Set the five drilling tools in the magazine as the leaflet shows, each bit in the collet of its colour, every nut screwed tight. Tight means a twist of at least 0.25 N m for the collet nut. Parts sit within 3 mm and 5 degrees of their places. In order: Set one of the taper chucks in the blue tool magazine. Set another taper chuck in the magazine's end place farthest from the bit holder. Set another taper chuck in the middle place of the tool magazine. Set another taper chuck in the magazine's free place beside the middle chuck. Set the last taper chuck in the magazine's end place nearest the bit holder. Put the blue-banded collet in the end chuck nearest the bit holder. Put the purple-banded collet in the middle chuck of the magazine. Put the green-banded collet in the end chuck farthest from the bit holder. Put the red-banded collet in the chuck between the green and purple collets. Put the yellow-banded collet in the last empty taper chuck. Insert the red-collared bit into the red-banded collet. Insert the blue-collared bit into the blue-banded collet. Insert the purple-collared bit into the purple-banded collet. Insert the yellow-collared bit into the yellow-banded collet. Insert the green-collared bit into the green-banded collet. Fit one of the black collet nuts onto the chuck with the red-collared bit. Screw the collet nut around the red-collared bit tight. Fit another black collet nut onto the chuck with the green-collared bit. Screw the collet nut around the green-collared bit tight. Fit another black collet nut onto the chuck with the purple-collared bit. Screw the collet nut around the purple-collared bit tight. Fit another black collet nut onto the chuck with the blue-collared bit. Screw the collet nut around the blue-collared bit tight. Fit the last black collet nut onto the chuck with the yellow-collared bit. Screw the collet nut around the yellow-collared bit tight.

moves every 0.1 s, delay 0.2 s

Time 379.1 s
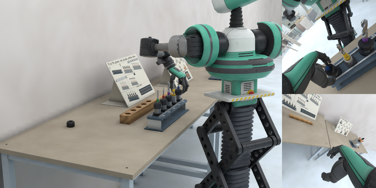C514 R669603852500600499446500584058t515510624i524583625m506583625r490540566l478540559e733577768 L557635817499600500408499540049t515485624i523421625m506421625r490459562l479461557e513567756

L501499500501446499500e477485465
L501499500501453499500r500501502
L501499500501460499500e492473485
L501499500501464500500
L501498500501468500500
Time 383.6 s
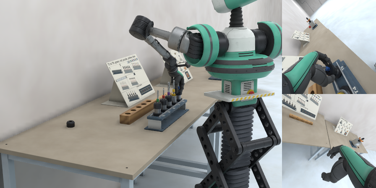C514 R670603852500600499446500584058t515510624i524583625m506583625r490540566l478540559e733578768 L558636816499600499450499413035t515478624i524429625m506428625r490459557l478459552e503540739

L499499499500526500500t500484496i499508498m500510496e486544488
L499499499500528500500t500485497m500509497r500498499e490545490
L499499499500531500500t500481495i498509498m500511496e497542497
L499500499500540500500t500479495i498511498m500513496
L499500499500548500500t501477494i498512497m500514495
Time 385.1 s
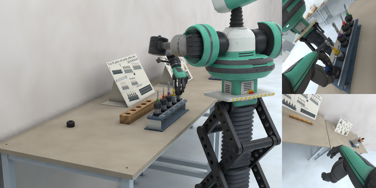C514 R670603852500600499446500584058t515510624i524583625m506583625r490540566l478540559e733578768 L557635816500600501472499596036t514479624i524430625m507428625r490457556l478459551e525566765

L499499500499527500500
hold
Lt502483496
Lt502482496
Lt501488498i500505499m500506498
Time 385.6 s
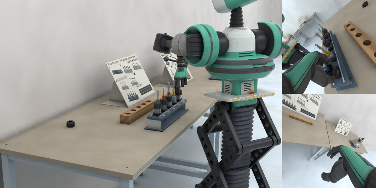C514 R670603852500600499446500584058t515510624i524583625m506583625r490540566l478540559e733578768 L557635816501600501525499597036t514480624i523430625m507429625r490457556l478459551e531563770

Lt500497500i500501500m500502500
L500499500500497500500t500501500i500499500m500499500
L500499500500489500500t500501500i500498500m500499500
L500500499500478500500t500502500i500498500m500498500
L500500499500463500500t500502500i500497500m500498500e489504493
L500500500500451500500t501504500i500495500m500495500r500501502l500501501
L500500500500446500500r500504504l500502505e474504482
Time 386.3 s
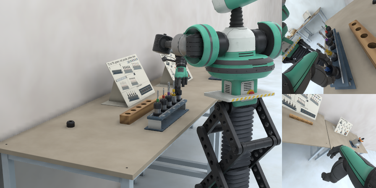C514 R670603852500600499446500584058t515510624i524583625m506583625r490540566l478540559e733578768 L557635816500600501508499600040t514482625i524428625m507426625r490457556l478459551e530565769

L500500499500444500500t501501500i500497500r500501505l500501504
L500499499501444500500r500501503l500501503e462501468
L500499500501444499500i500499500r500499504l501501504
L500499500501445499500l501501504e464496461
L501499500501445499500r500499503l501500504
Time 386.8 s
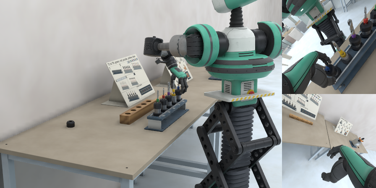C514 R670603852500600499446500584058t515510624i524583625m506583625r490540566l478540559e733578768 L557635816498600500422498563048t515485625i524423625m507422626r490459561l478460555e516566759

L501499500501444499500r500500502e472488461
L501499500501447499500
L501498500501455499500r500501501e486478476
L501498500501462499500r500501501
L501499500501466500500e499468495
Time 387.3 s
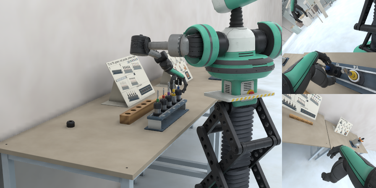C514 R670603852500600499446500584058t515510624i524583625m506583625r490540566l478540559e733578768 L558635816498600499405498468048t515485625i524422625m507422626r490459565l479461560e501562740

L502499500501469500500
L502499499500472499500e501485498
L502500498500473499500e496507493
L500501499500471500500e493525490
L499501500500462501500e496534495
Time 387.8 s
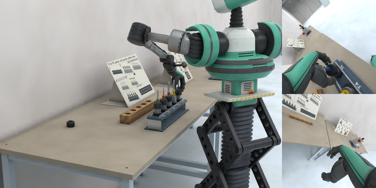C514 R670603852500600499446500584058t515510624i524583625m506583625r490540566l478540559e733578768 L558635816499600499442499418048t515485625i524422625m507422626r490460566l479461560e500548736

L498500501500452501500
L499498503501446501500
L500499503500445501500e517516531
L501500501500444501500
L500500500500444501500e528514539
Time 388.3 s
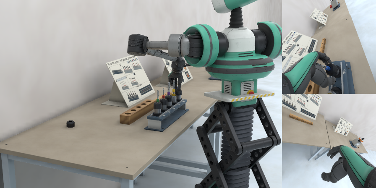C514 R669603852500600499446500584058t515510624i524583625m506583625r490540566l478540559e733578768 L557635816500600499514499401048t515485625i524422625m507422626r490460566l479461560e499562737

L500501500499444501500e531510539
L500500500499445501500
L500500500498445501500e533506532
L500500499498447501500e532490530
L500499500499465501500e522486520
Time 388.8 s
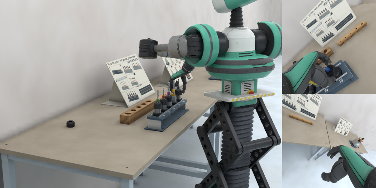C514 R670603852500600499446500584058t515510624i524583625m506583625r490540566l478540559e733578768 L557635817502600501592499461048t515485625i524422625m507422626r490460566l479461560e513570756

L501498500499486501500
hold
hold
Lt500497500i500502500m500503500
L500501500t500495500i500505500m500505500e500494501
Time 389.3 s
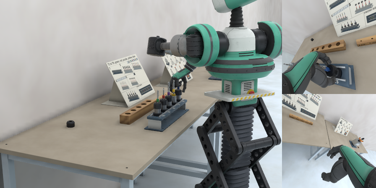C514 R670603852500600499446500584058t515510624i524583625m506583625r490540566l478540559e733577768 L557635817500600500599500512048t515485625i524422625m507422626r490460566l479461560e523567764

L500501500500501500500t500495500m500505500e501492502
Lt500499500i500505500m500505500e500491501
Li500504500m500505500
L499499500500504499500i500504500m500503500
L500500500500523499500t500498499i499500500m500501499
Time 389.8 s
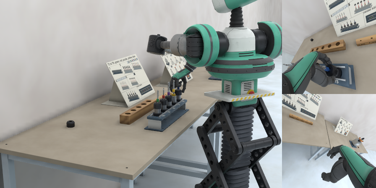C514 R670603852500600499446500584058t515510624i524583625m506583625r490540566l478540559e733578768 L558636817500600500599500511040t515482625i524427625m507426626r490460566l479461560e523564765

L501500500500543500500t501488498i499504499m500505498r500500499l500500499e480483485
L501499499500552500500t502478495i499508498m499509497r500500497l500500497
L500499499500553500500t502473493i499512497m499513496l501500497
L500499499501554499500t500475493r500500497
L500499499501554499500i499512497m500514495r500500497l501499497
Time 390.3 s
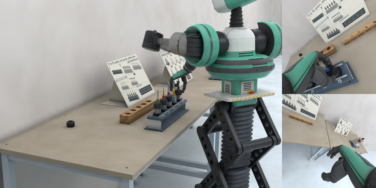C514 R670603852500600499446500584058t515510624i524583625m506583625r490540566l478540559e733578768 L558636817501600499591499460036t517480624i523430625m506429625r490460565l479461559e516558759

L500499499500554499500t499475493e475489464
L499499499500553500500r500500497l500500498
L499499498501552499500t498476493r500499497l500500498e487485474
L500499498500550499500
L499499499500540499500r500499498l500499498
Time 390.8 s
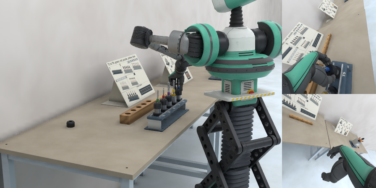C514 R669603852500600499446500584058t515510624i524583625m506583625r490540566l478540559e733577767 L558636817500600498526498403035t517479624i524430625m506429625r490460560l479460555e502552742

L499498499501529498500
L499498500501523499500r499499498l500499498
L498498501501521500500e503495503
L498498501500520500500e494514495
L498498500500513500500
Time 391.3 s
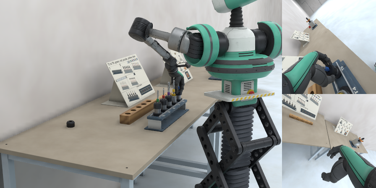C514 R670603852500600499446500584058t515510624i524583625m506583625r490540566l478540559e733578768 L558636816499600499450499414034t515478624i524430625m506428625r490458557l479459552e502542739

hold
hold
hold
hold
hold
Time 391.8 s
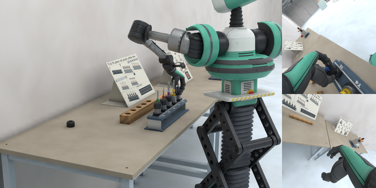C514 R670603852500600499446500584058t515510624i524583625m506583625r490540566l478540559e733578768 L558636816499600500434499425034t515478624i524430625m506428625r490458556l478459551e501546738

hold
hold
L500498501t500474493i498514497m500515495r500499500l500499500e498506497
L500498501500502500500t500473492i498514496m500516494
L499499501500511500500t499475493i498512497m499514495
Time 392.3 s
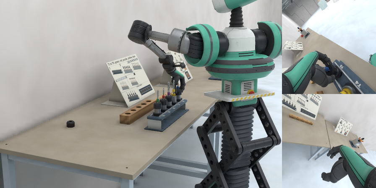C514 R670603852500600499446500584058t515510624i524583625m506583625r490540566l478540559e733578768 L558636816499600500434499425035t515478624i524430625m506428625r490458556l478459551e501546738

L499499501500521500500t500473492i498513496m499515495
L499499500499526500500t500471491i498514496
L499499500500528500500
L500499500500528500500
L500499500500527500500
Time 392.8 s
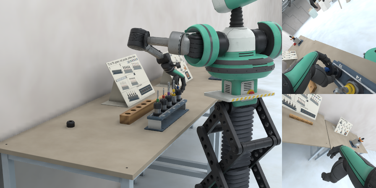C514 R670603852500600499446500584058t515510624i524583625m506583625r490540566l478540559e733578768 L558636816499600499417499444034t515479624i524430625m506429625r490457556l478458551e499555737

L499499501500527500500
L499499501500527500500e511507518
L500499501499528500500
L500499500499527501500t496472491m500515495
L500500500500496500500
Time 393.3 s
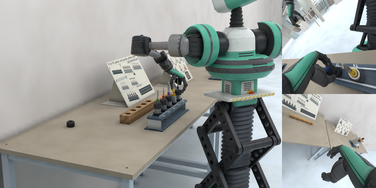C514 R670603852500600499446500584058t515510624i524583625m506583625r490540566l478540559e733578768 L558635816500600501400500491034t518479624i523430625m506429625r490457556l478458551e503563743

Lt492472491m500514495
hold
hold
hold
hold
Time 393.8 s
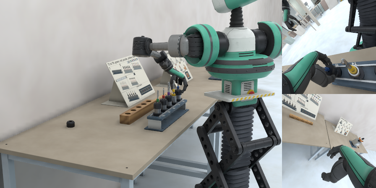C514 R670603852500600499446500584058t515510624i524583625m506583625r490540566l478540559e733578768 L558635816500600500400500497034t516479624i524430625m506429625r490457556l478458551e504564745

L499500500500508500500e504498506
L499500500500514500500
L500500501500516500500
L500500501500516500500
L499499500500511500500t492472491
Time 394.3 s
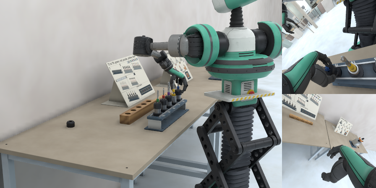C514 R670603852500600499446500584058t515510624i524583625m506583625r490540566l478540559e733578768 L558635816500600501400500506034t517478624i523430625m506429625r490457556l478458551e505564747

hold
Lt489472491
L500500500500502501500
hold
Lt496480495i499511497m500511496
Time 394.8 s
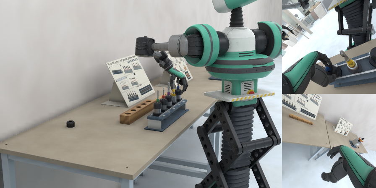C514 R670603852500600499446500584058t515510624i524583625m506583625r490540566l478540559e733578768 L558635816501600501402501520034t519478624i523430625m506430625r490457556l478458551e507565749

Lt497493499i500504499m500504499
L499500500500501500500t500501500i500499500m500499500
Lt499501500i500499500
L499498500t499502500i500499500m500498500
L500491500t499502500i500499500m500498500
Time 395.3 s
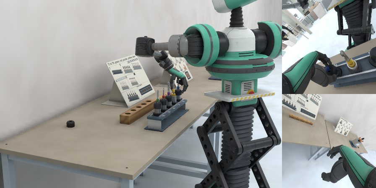C514 R670603852500600499446500584058t515510624i524583625m506583625r490540566l478540559e733578768 L558635817500600501402500520037t520480624i523427625m505428626r490457556l478458551e507565749

L500482500t499505500i500495500m500495500r500501501l500501501
L500471500t497509500i500488500m501489500r500502504l500500503e498485500
L500463500t497508500i500491500m501491500r500501504l500501504e497481498
L501459500t497505500i500496500r500501507l501502505e497481496
L498460499500499500500e496483494
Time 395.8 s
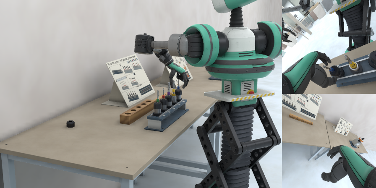C514 R669603852500600499446500584058t515510624i524583625m506583625r490540566l478540559e733578768 L558628817500600501402500521049t519485624i523421625m506422626r490458557l478458552e507562749

L489464495499492500500r500501505l500500502e491484486
L477473490499485500500t499500500r500500502l500500502e484487473
L466487485500482499500l501501502e480492463
L461502482500481499500r500500501l501501502
L459510481499481500500
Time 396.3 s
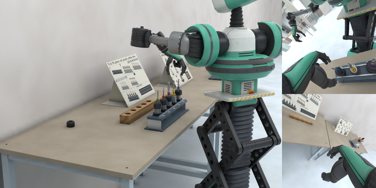C514 R670603852500600499446500584058t515510624i524583625m506583625r490540566l478540559e733578768 L553609815499600501400499510059t516490624i523417625m506416626r490460565l478460558e502553742

L459512481499481500500
L460513481500481500500
L460514482500481501500e492504462
L460513481500481501500e495501466
L460512481500481500500
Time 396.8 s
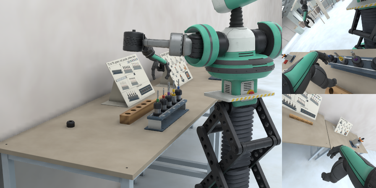C514 R670603852500600499446500584058t515510624i524583625m506583625r490540566l478540559e733578768 L529614804500600501404500471059t515490624i523417625m506416626r490460566l479461559e493555720

L460513481499481500500
L460514481499481500500
L460513482500481500500
L460513482500481501500
L460513481500481501500
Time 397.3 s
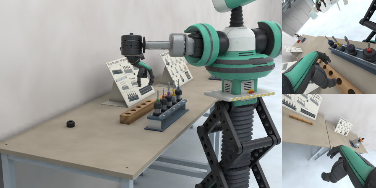C514 R670603852500600499446500584058t515510624i524583625m506583625r490540566l478540559e733577767 L510620796500600500419500442059t515490624i523417625m506416626r490460566l479461559e492557702

L460513481500481501500
L460512481500481501500
L460512481500481500500
L460513481500481500500
L461513481499481501500
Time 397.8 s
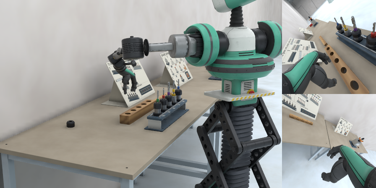C514 R670603852500600499446500584058t515510624i524583625m506583625r490540566l478540559e733577767 L486628785500600500447500415059t515490624i523417625m506416626r490460566l479461559e493559690

L460512482500481501500
L460512482500481501500
L460513481500481500500
L460513481500481500500
L460513481500481501500
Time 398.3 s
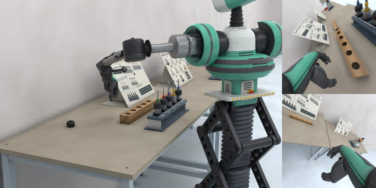C514 R670603852500600499446500584058t515510624i524583625m506583625r490540566l478540559e733577767 L466634777500600500477500403059t515490624i523417625m506416626r490460566l479461559e495560684

L461512482500482501500
L461512482500481501500
L460512482500481501500
L460512481499481501500
L460512481499481501500e496501513
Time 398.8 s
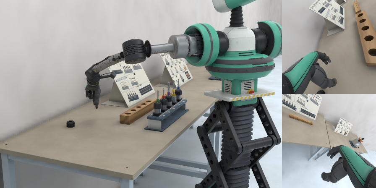C514 R670603852500600499446500584058t515510624i524583625m506583625r490540566l478540559e733577767 L443642766501600500516500401059t515490624i523417625m506416626r490460566l479461559e495562684

L460512482500481501500
L460511482500481501500
L463513482500481501500
L466513485500481501500
L476514489500481501500
